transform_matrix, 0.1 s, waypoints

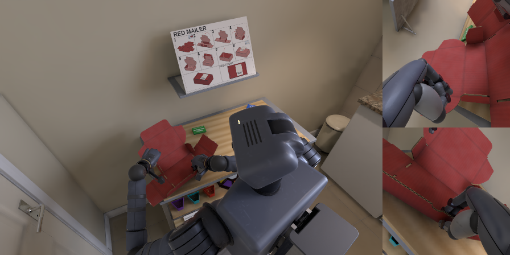R 425 -37 45, 15 2 -99, 98 10 15, 0, tips 15 39 124, 23 50 125, 5 50 125, -10 43 56, -22 42 51. L 571 119 114, 46 -14 -88, -41 84 -35, 0, tips 21 -44 80, 17 -47 124, 6 -44 74, -10 -40 66, -22 -39 59. Base. Camera -89 298 940, 62 -39 -69, -59 -81 -7
right matrix: -0.100 0.984 0.147 0.425 0.995 0.099 0.016 -0.037 0.001 0.148 -0.989 0.045; gripper: 0.000; thumb: 0.015 0.039 0.124; index: 0.023 0.050 0.125; middle: 0.005 0.050 0.125; ring: -0.010 0.043 0.056; little: -0.022 0.042 0.051
left matrix: -0.787 -0.407 0.463 0.571 -0.517 0.845 -0.137 0.119 -0.335 -0.348 -0.876 0.114; gripper: 0.000; thumb: 0.021 -0.044 0.080; index: 0.017 -0.047 0.124; middle: 0.006 -0.044 0.074; ring: -0.010 -0.040 0.066; little: -0.022 -0.039 0.059
base: 0.000 0.000 0.000

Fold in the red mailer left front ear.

right matrix: -0.098 0.984 0.151 0.427 0.995 0.097 0.015 -0.038 0.001 0.152 -0.988 0.037; thumb: 0.019 0.075 0.104; index: 0.019 0.034 0.116; middle: 0.005 0.034 0.115; ring: -0.010 0.042 0.057; little: -0.021 0.041 0.053
left matrix: -0.790 -0.410 0.456 0.559 -0.518 0.844 -0.140 0.122 -0.327 -0.347 -0.879 0.113; thumb: 0.022 -0.044 0.081; index: 0.017 -0.048 0.124; ring: -0.010 -0.040 0.067; little: -0.022 -0.039 0.060
base: 0.000 0.000 0.001
